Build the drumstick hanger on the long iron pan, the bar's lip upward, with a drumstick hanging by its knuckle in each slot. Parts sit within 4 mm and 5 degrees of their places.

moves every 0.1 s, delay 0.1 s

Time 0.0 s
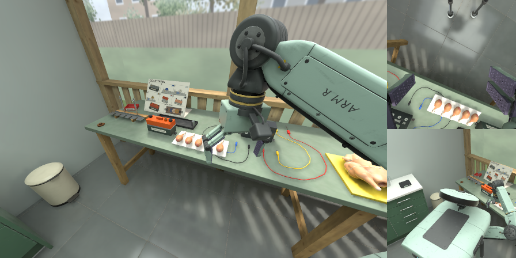C533 R524562310500600500400500491120e578545252 E495533

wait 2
B501502498
B502505497
B503508495
B503510494
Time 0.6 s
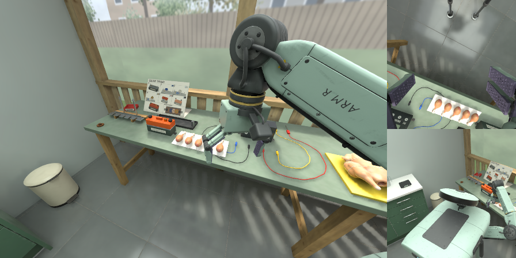C533 R524562310500600500400500491120e578545252 E495533

B504512492
B505514490
B506517489
B507519488
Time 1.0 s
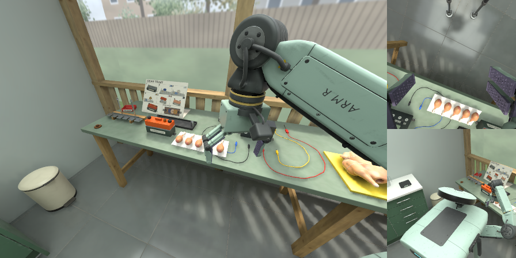C533 R524562310500600500400500491120e578545252 E495533

B508520486
B508522484
B509525483
B510527482
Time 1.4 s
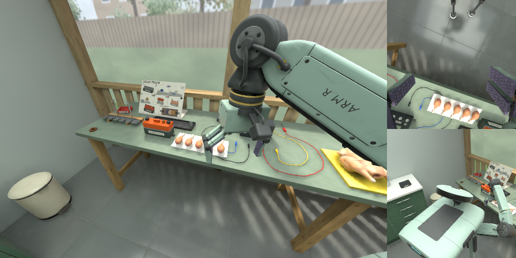C533 R524562310500600500400500491120e578545252 E495533

B511529481
B511530480
B512532478
B513534477
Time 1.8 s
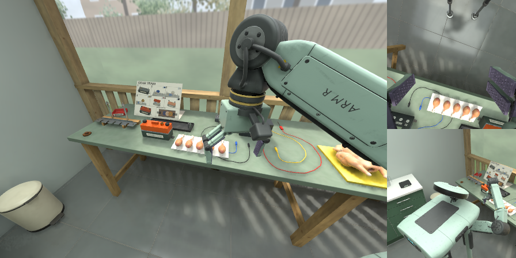C533 R524562310500600500400500491120e578545252 E495533

B513535476
B514537475
B515539474
B515539474
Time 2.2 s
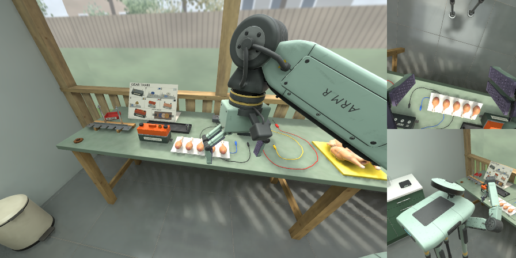C533 R524562310500600500400500491120e579545252 E495533

B515540473
B516541472
B516543471
B517544470
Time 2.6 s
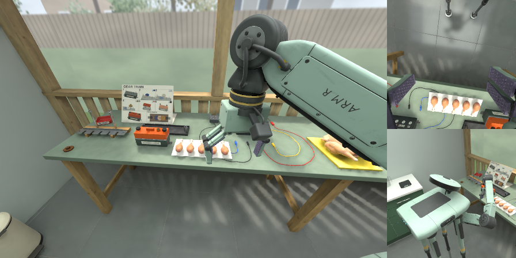C533 R524562310500600500400500491120e580545252 E495533

B517544470
B517545469
B517544470
B518545469
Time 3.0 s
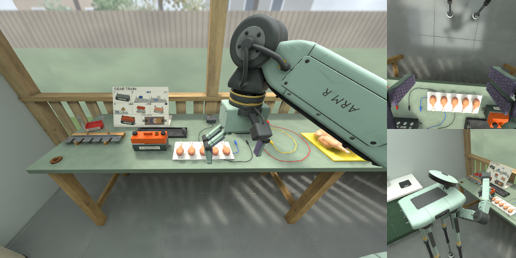C533 R524562310500600500400500491120e580545252 E495533

B517544470
B517545470
B517545470
B517545469
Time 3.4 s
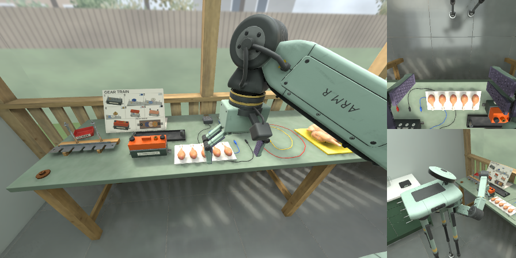C533 R524562310500600500400500491120e578545252 E495533

B517544470
B517544471
B517543471
B516542471
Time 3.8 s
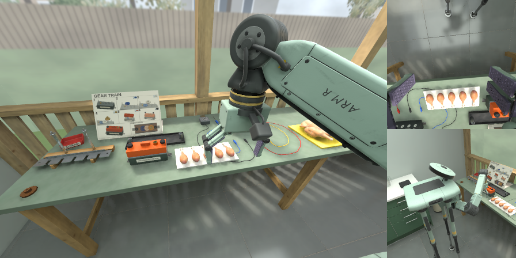C533 R524562310500600500400500491120e580545252 E495533

B516542471
B515541472
B515540473
B515539473
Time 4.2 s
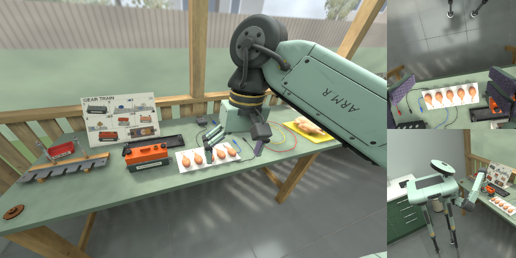C533 R524562310500600500400500491120e579545252 E495533

B515538475
B514536476
B513534477
B512533477
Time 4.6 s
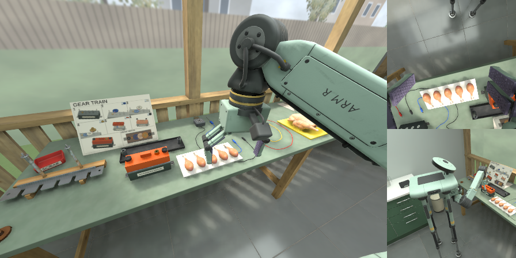C533 R524562310500600500400500491120e578545252 E495533

B511532479
B511530480
B511528481
B510526482
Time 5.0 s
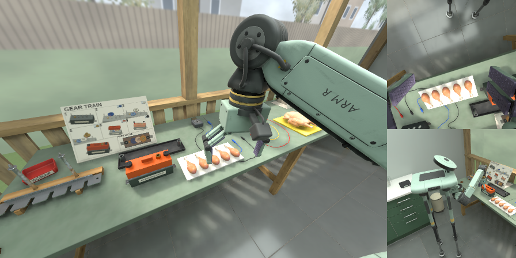C533 R524562310500600500400500491120e579545252 E495533

B509525483
B508522485
B507520487
B506518488
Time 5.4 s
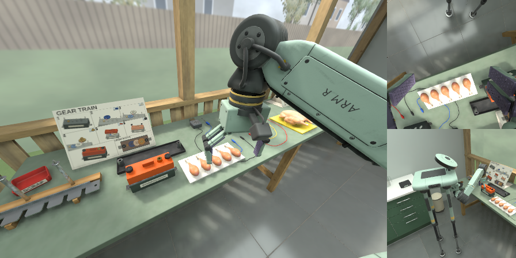C533 R524562310500600500400500491120e579545252 E495533

B506516489
B505513491
B504510493
B503509494
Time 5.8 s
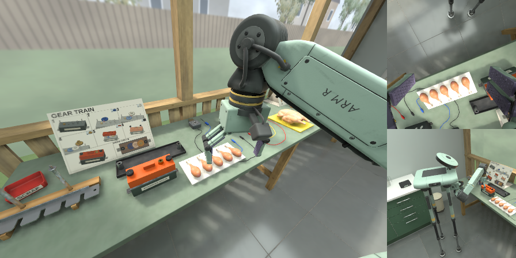C533 R524562310500600500400500491120e578545252 E495533

B502507496
B501504498
hold
hold
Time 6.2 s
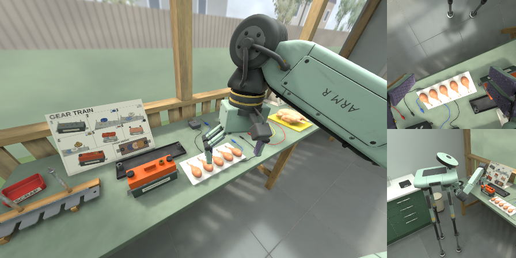C533 R524562310500600500400500491120e578545252 E495533

hold
hold
E509503
E532510
E560518
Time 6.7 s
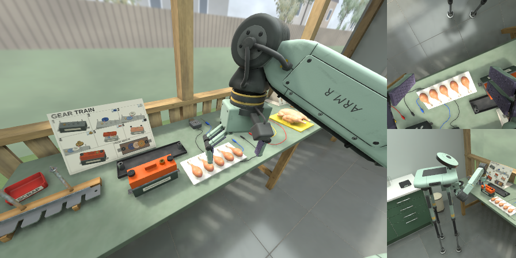C534 R526562310500600500400500493120e578545250 E496533

E580524
E580524
E557517
hold
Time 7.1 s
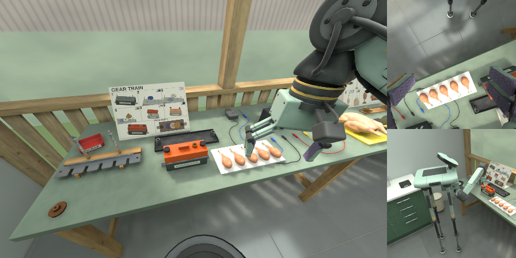C539 R550560298500600500403500524120e582543225 E514539

hold
hold
hold
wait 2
R489501506500501500500e504501511
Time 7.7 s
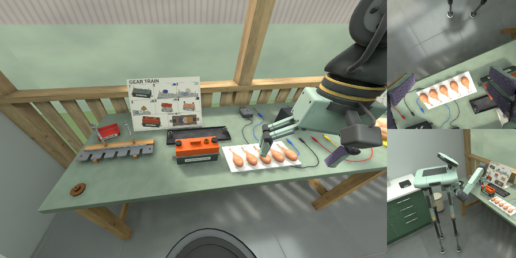C540 R555560294500600500405500531120e581542220 E518540

R477503512500501500460e508503525
R465505519500502500460e507499535
R457506523500503500460e504493541
R453506525500503500460e500489546
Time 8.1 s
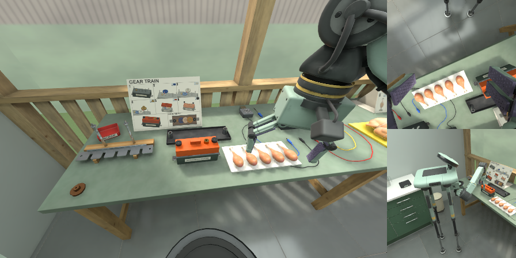C540 R546561299500600500405500533116e584542229 E518540

R452506525500502500460e496487546
R453506525500502501460e489482540
R453506526500503501460e485479538
R452506526501503501460e487489549
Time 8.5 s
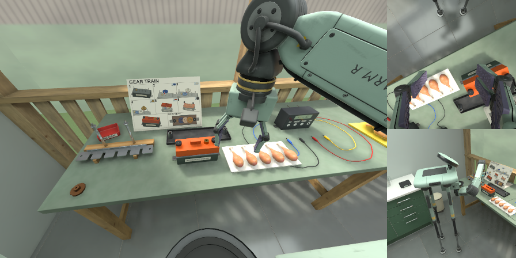C540 R525563310501600499407501536082e581535248 E518540

R452506525501503501465e488501559
R452506526501503501500e484504561
R452506526501503501500e479509563
R453506526501503501500e474507557
